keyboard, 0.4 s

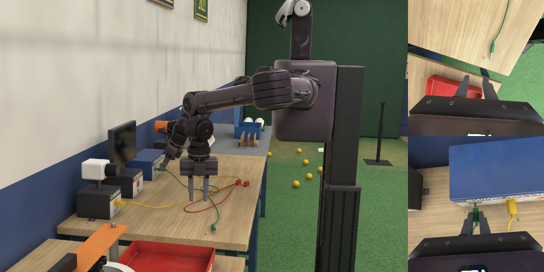R -177 503 1947, -47 88 9, 18 0 98, 13. L -10 424 1294, 0 100 0, 100 0 6, 31. Base. Camera 558, 0 18 98, 100 -2 0

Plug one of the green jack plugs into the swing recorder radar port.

R> a21 w3 x13 B 0 0 -0.1
